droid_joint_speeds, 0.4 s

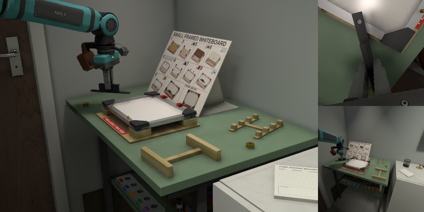R joints -12 1 106 0 73 -114, 643 121 896, 0 1 -100, -81 -58 -1, 10. Base. Camera 58 -1116 1258, 52 80 -32, 83 -56 -5

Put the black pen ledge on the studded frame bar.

[0.31, -0.14, 0.10, -0.01, 0.03, 0.41, 1.00, 0.000, 0.000, 0.000]
